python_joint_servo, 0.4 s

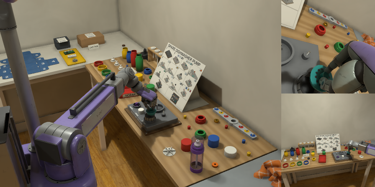R joints -50 90 66 -36 -80 77, 512 387 964, 1 0 -100, 91 -41 1, 0, tips 15 38 121, 16 64 122, 7 32 70, -8 29 64, -17 31 56. Torso joints 662. Base. Camera 101 -940 1856, 23 84 -50, 96 -29 -5
arm.servo_j([-0.870, 1.575, 0.066, -0.635, -1.403, 1.344])
arm.gripper.move(0.000)
arm.move_thumb(0.015, 0.038, 0.121)
arm.move_index(0.016, 0.064, 0.122)
arm.move_middle(0.007, 0.032, 0.070)
arm.move_ring(-0.008, 0.029, 0.064)
arm.move_little(-0.017, 0.031, 0.056)
torso.move(0.662)
base.move(0.000, 0.000, 0.000)

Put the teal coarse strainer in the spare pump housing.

arm.servo_j([-0.886, 1.559, 0.068, -0.631, -1.401, 1.365])
arm.move_thumb(0.017, 0.054, 0.115)
arm.move_index(0.018, 0.049, 0.118)
arm.move_ring(-0.008, 0.029, 0.063)
arm.move_little(-0.016, 0.031, 0.058)
